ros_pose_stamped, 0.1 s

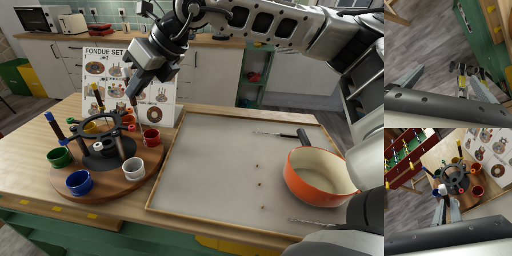R 484 -148 278, 47 44 -77, 48 -86 -21, 11. L 330 330 231, 0 0 -100, 0 -100 0, 110. Base. Head -34 37. Camera 112 -49 452, 66 -45 -61, -56 -83 0
right_pose: {position: {x: 0.4835, y: -0.1485, z: 0.2784}, orientation: {x: -0.918, y: -0.202, z: -0.293, w: 0.177}}
right_gripper: {position: 0.0106}
left_pose: {position: {x: 0.3299, y: 0.3304, z: 0.2312}, orientation: {x: -1.000, y: -0.001, z: 0.000, w: 0.000}}
left_gripper: {position: 0.1100}
base: {forward: 0.0000, left: 0.0000, turn_left: 0.000}
head: {pan: -0.599, tilt: 0.651}

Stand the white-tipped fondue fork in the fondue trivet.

right_pose: {position: {x: 0.4999, y: -0.1040, z: 0.3012}, orientation: {x: -0.864, y: -0.284, z: -0.375, w: 0.179}}
right_gripper: {position: 0.0000}
